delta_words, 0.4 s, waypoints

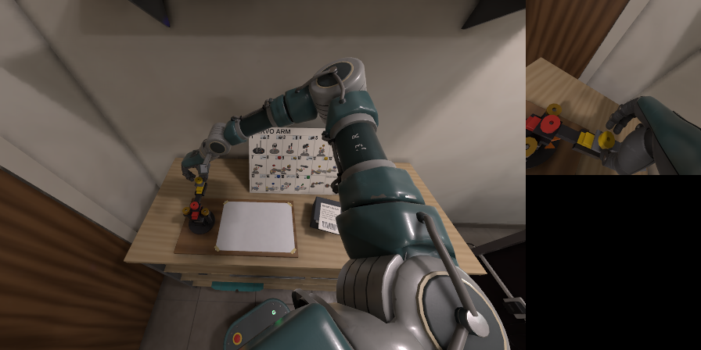R -241 509 411, -7 100 2, -98 -7 17, 30, tips 15 24 124, 24 69 126, 7 69 125, -10 41 66, -22 39 60. Base. Head -29 50. Camera 693, 0 77 64, 100 0 0

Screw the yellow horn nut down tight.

R down 2 ccw 28 open 1t500500500m500500500r500500500l500500499 B500500500 E500500
